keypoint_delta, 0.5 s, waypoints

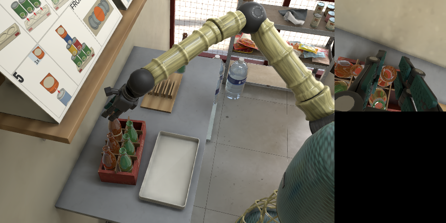R -219 903 736, -58 81 9, 16 1 99, 27. Camera 1167, 0 77 63, 100 0 0

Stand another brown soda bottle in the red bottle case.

R501555500504501526496501473
